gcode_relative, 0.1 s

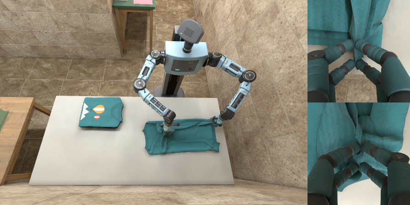R 604 -132 94, 29 0 -96, 96 7 29, 0, tips 18 -4 130, 19 11 130, -19 8 129, -19 -7 129. L 498 306 42, 0 0 -100, -100 -7 0, 0, tips 18 1 130, 19 -15 130, -19 -13 130, -19 2 131. Base. Camera 845 -268 1226, -40 3 -91, -1 100 3

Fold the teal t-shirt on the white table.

T1 G91 G1 X3.5 Y0.3 Z-5.0 A0.1 B-0.2 C0.0 S0.0
T2 G91 G1 X1.3 Y-0.2 Z-1.4
